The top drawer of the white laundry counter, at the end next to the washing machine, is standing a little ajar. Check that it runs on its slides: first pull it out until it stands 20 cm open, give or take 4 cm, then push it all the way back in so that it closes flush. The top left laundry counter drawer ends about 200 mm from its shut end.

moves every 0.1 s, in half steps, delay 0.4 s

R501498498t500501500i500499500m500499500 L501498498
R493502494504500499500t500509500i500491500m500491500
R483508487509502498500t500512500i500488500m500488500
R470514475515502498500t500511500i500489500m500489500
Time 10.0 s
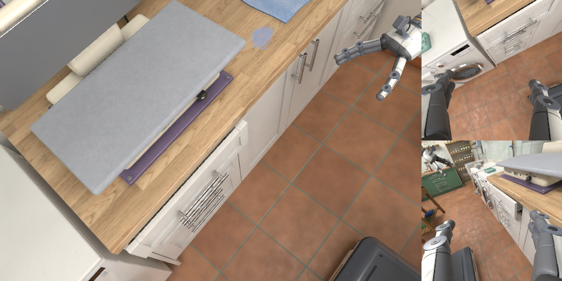C564 R569668367420538454456516588126t500425646i512574647m488574647e626646371 L477659227458582538589529536126t500575645i512426647m488426647e525619201

R457522463524504496500t500508499i500490499m500490499 L502498501
R441530452531504494500t500506500i500489500m500489500
R433534443535506493500t500506500i500489500m500489500
R428536438537506494500t500506500i500488500m500488500 L501498498
R429538434539506495500t500507500i500489500m500489500
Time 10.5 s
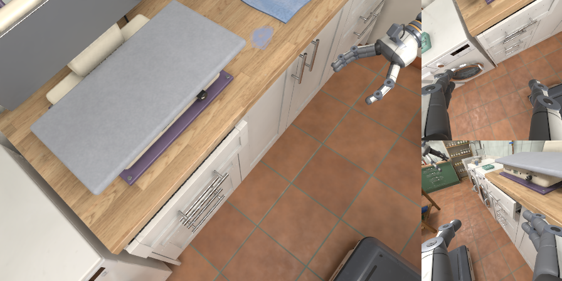C564 R563672362420544459458507590103t500439646i512559647m488559647e621646364 L477659227458583538589529536126t500575645i512426647m488426647e525619201

R429538436539506495500t500508500i500489500m500489500
R429536436539506495500t500509500i500488500m500488500
R429536434537506494500t500509500i500495500m500495500
R429538434537506494500t500509500i500495500m500495500
R429538434539506495500t500508500
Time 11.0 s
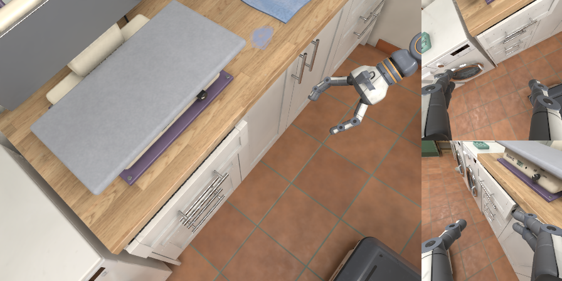C564 R544682347422559481462479590076t500449646i512542647m488542647e606648338 L477659227458583538589529536126t500575645i512426647m488426647e525619201

R429538436539506495500t500500499i500499500m500499500
R429538436537506494500t500507499i500492499m500492499
R429538436537506494500t500504500i500499500m500499500
R427540435539506495500t500505500
R426540437539506495500
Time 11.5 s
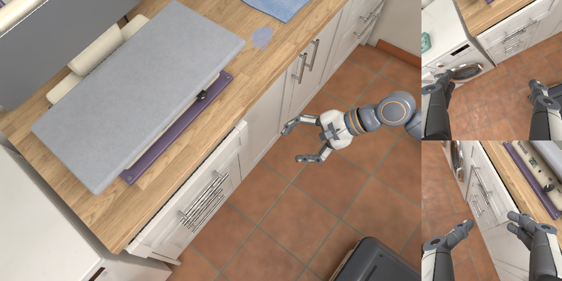C564 R527692332424565504464454581057t500460646i512535647m488535647e594652316 L477659227458583538589529536126t500575645i512426647m488426647e525619201

R425540441539504495500i500501500m500501500
R425542443537504494500
R424546447537506494500
R423546451539506495500
R427544465537504496500
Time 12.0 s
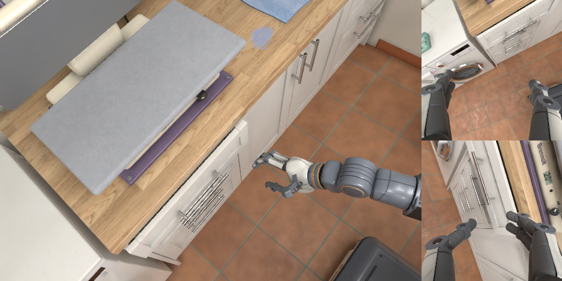C564 R506704315429563533464428560051t500465645i512533647m488533647e573663287 L477659227458583538589529536126t500575645i512426647m488426647e525619201

R435540479530504496500
R450532494520504497500
R465522505511502499500
R481510509
R495504505500500500500
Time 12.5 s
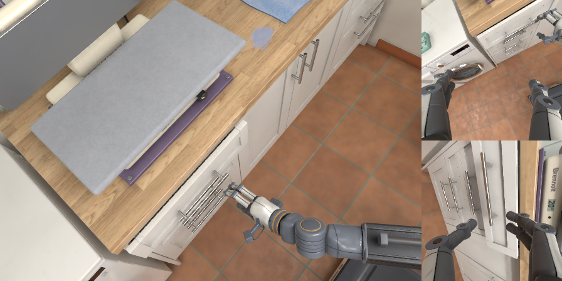C564 R488715305433553552463415538051t500465645i512533647m488533647e555676271 L477660227458583538589529536126t500575645i512426647m488426647e525619201

hold
hold
hold
hold
R502496501
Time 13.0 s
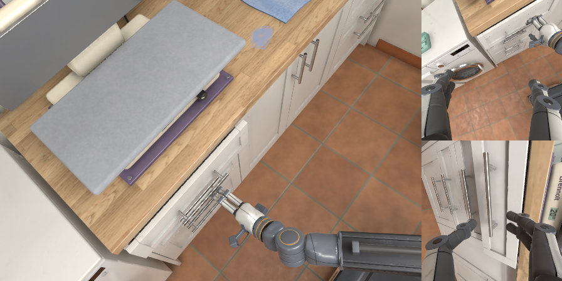C564 R481720305435550557462413533051t500465645i512533647m488533647e545683268 L477660227458583538589529536126t500575645i512426647m488426647e525619201

R504494501
hold
hold
R502496501
hold
R499498502t500505500i500495500m500495500
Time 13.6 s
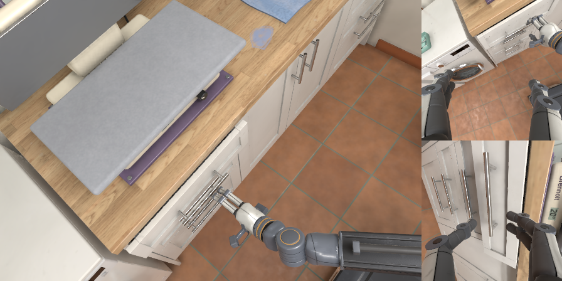C564 R481720305435550557462413533051t500465645i512533647m488533647e545683268 L477660227458583538589529536126t500575645i512426647m488426647e525619201

R493506509
R485514515t500505500i500495500m500495500
R477522521t500505500i500494500m500494500
R472526525t500505500i500495500m500495500
R469526529t500505500i500494500m500494500
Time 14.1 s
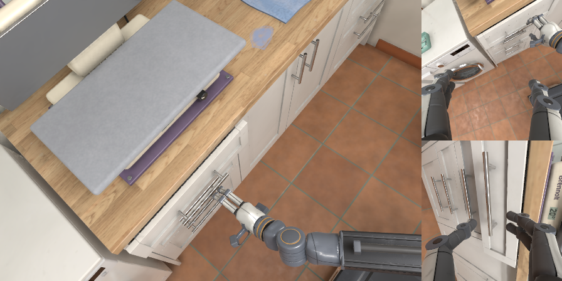C564 R481720306435550557462413533047t500467645i512531647m488531647e545683269 L477660227458583538589529536126t500575645i512426647m488426647e525619201

R471524527t500505500i500494500m500494500
R475520522t500505500i500494500m500494500
R480516517t500505500i500494500m500494500
R488510513t500505500i500494500m500494500
R493504509t500505500i500494500m500494500
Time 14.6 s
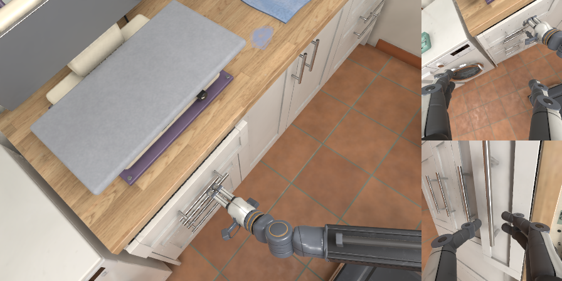C564 R474726312435550557462413533031t500475645i512523647m488523647e537689275 L477660227458583538589529536126t500575645i512426647m488426647e525619201

R497500503t500505500i500494500m500494500
Rt500504500i500494500m500494500
Rt500505501i500494500m500494500
R502496501t500505500i500494499m500494499
Rt500505500i500494500m500494500
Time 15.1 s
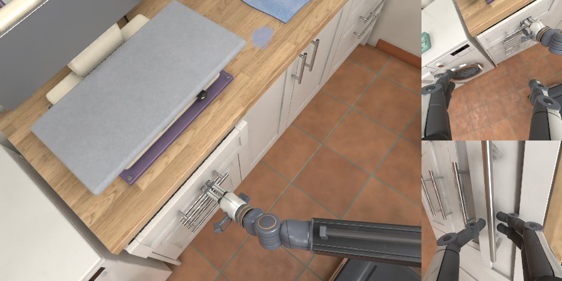C564 R470730315435550557462413533017t500482645i512515647m488515647e533692277 L477660227458583538589529536126t500575645i512426647m488426647e525619201

Rt500506500
Rt500505500i500497500m500497500
Rt500501499
Rt500507496i500494497m500494497
Rt500516491i500487493m500487493
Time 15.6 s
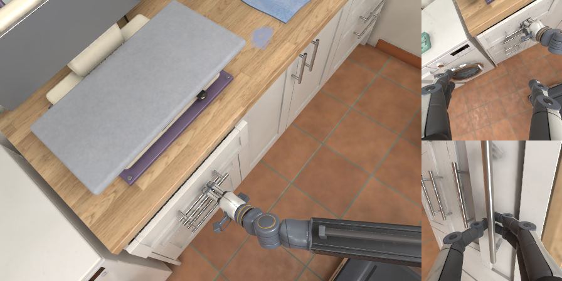C564 R469730316435550557462413533000t500490646i512506647m488506647e533692278 L477660227458583538589529536126t500575645i512426647m488426647e525619201

R502496499t500524485i500481489m500481489
R511496491t500524485
R522494481t500522486
R536492469
R547492459t500521487
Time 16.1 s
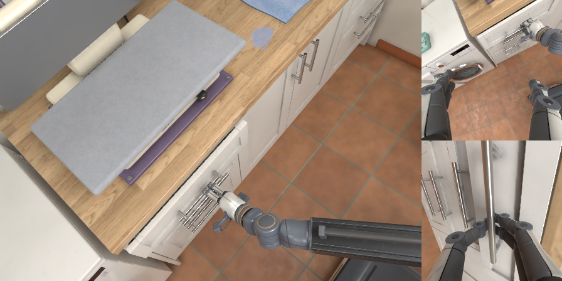C564 R469730316435550557462413533000t500494644i512501645m488501645e533692278 L476660227458583538589529536126t500575645i512426647m488426647e525619201

R559492448
R567492442
R571492439
R569492441
R561492447
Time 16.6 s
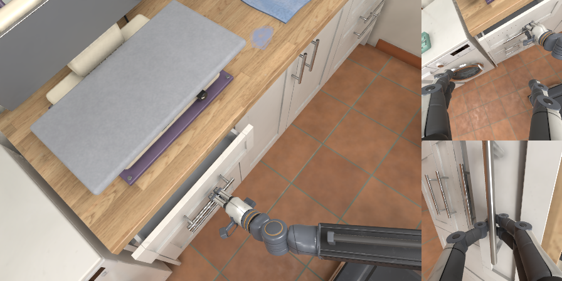C564 R476731310435550557462413533000t500495643i512500645m488500645e542692271 L476660227458583538589529536126t500575645i512426647m488426647e525619201

R552492457
R538494467
R527492479
R516492488
hold
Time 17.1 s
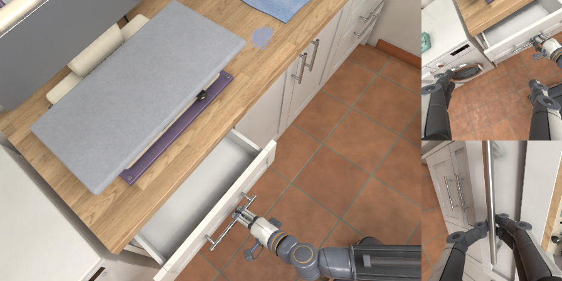C564 R491731297435550557463413533000t500495643i512500645m488500645e554691262 L476660227458583538589529536126t500575645i512426647m488426647e525619201

hold
hold
hold
hold
hold
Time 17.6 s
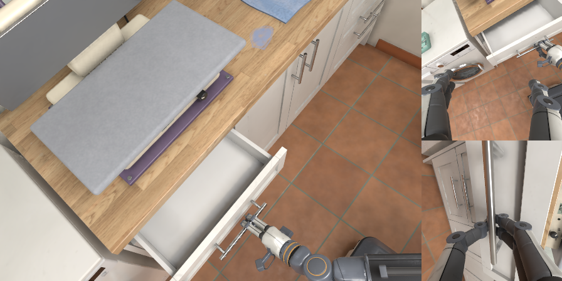C564 R496731292435550557462413533000t500495643i512500645m488500644e560691258 L476660227458583538589529536126t500575645i512426647m488426647e525619201

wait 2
R494490507
R482488518
R466488530
R452490543
R441490554
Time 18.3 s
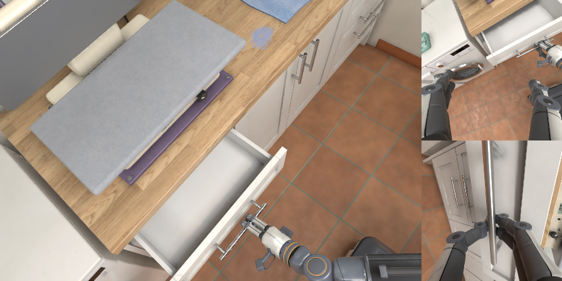C564 R496731293435550557462413533000t500495643i512499644m488499644e559691258 L476660227458583538589529536126t500575645i512426647m488426647e525619201

R435490558
R430490561
R430490563
R430490563t500520488i500488493m500488493
R433488560t500514492i500493496m500493496
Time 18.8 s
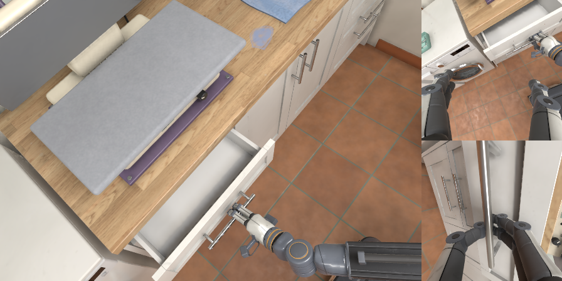C564 R484730303435550557463413533000t500494644i512498644m488498644e547692267 L476660227458583538589529536126t500575645i512426647m488426647e525619201

R441488554t500508496i500498499m500498499
R449490546t500502499i500503501m500503501
R460492537t500499500i500504502m500504502
R471492527t500509495i500497498m500497498
R480494519t500520489i500488493m500488493
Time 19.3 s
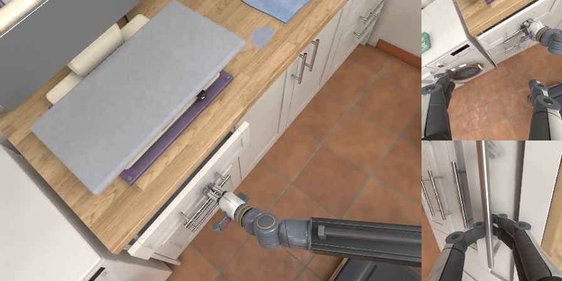C564 R468730317435550557462413533000t500493644i512499644m488499644e533692278 L476660227458583538589529536126t500575645i512426647m488426647e525619201

R485496515t500525485i500484490m500484490
R491494510i500486492m500486492
R498490501i500488493m500488493
Rt500522487i500488493m500488493
R501490498
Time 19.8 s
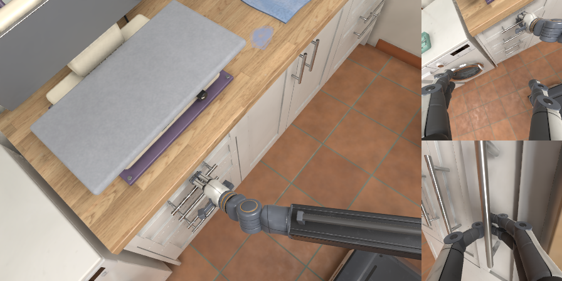C564 R458730326435550557462413533000t500493643i512498643m488498643e522693286 L476660227458583538589529536126t500575645i512426647m488426647e525619201

Ri500487493
Rm500487493
Rt500518491i500490495m500490495
Rt500506497i500497498m500497498
R502492499t500499500i500501500m500501500
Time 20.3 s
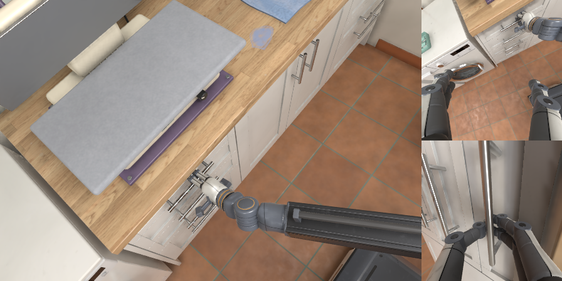C564 R457730326435550557462413533000t500493643i512498643m488498643e521693287 L476660227458583538589529536126t500575645i512426647m488426647e525619201

R503494497t500499500i500502500m500502500
R503498497t500499499i500504500m500504500
R505500497t500498499i500505500m500505500
R505500497t500487500i500516502m500516502
R505500497t500484501i500518503m500518503
R505500497t500494501i500510502m500510502
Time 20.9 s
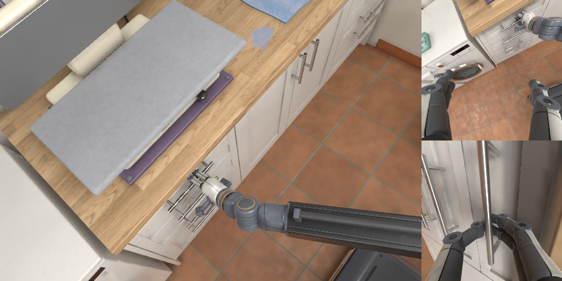C564 R457730326434550557463413532000t500489645i512499644m488499644e521692287 L476660227458583538589529536126t500575645i512426647m488426647e525619201

R510496493t500493500i500512501m500512501
R518488487t500487501i500517501m500517501
R529478477t500483501i500521501m500521501
R538472467t500489500
R549468458
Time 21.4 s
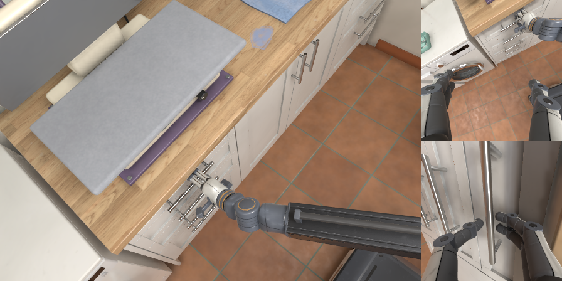C564 R458730326435550557462413533022t500477645i512516646m488516646e522693286 L476660227458583538589529536126t500575645i512426647m488426647e525619201

R558466450
R563468447
R563472447
R557476452
R549480460
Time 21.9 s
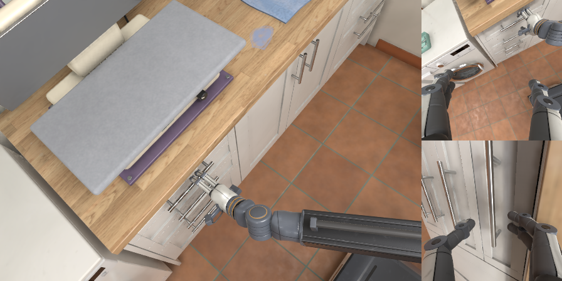C564 R467724317435550557462413533058t500461645i512537647m488537647e533687278 L477660227458583538589529536126t500575645i512426647m488426647e525619201

R535486471
R523490479
R513494491
R505496497
hold
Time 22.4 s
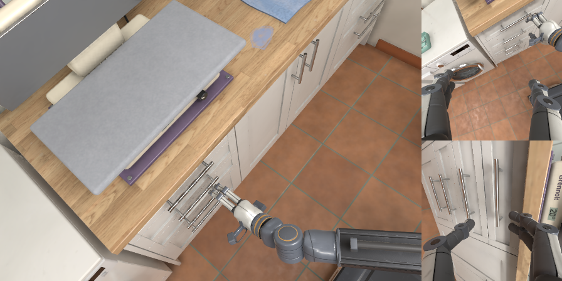C564 R482718305434550557462413533059t500461645i512537647m488537647e547682268 L477660227458583538589529536126t500575645i512426647m488426647e525619201

hold
hold
hold
hold
hold
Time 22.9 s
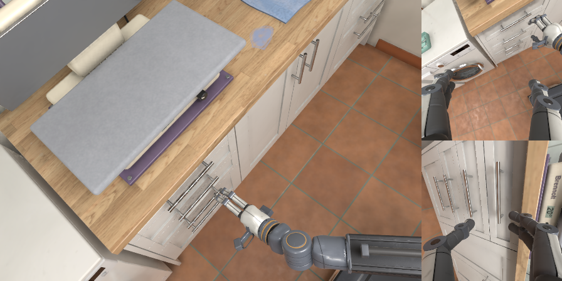C564 R484718303435550557462413533059t500461645i512537647m488537647e548681267 L477660227458583538589529536126t500575645i512426647m488426647e525619201

hold
hold
hold
hold
hold
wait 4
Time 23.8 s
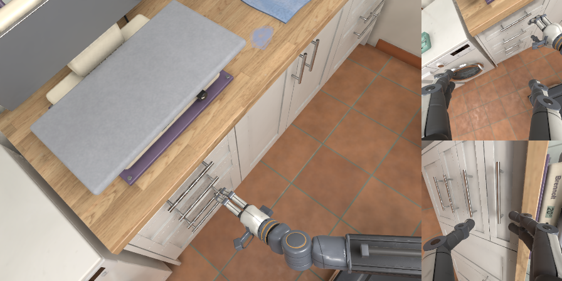C564 R484718303435550557462413533059t500461645i512537647m488537647e548681267 L477660227458583538589529536126t500575645i512426647m488426647e525619201

hold
hold
hold
hold
hold
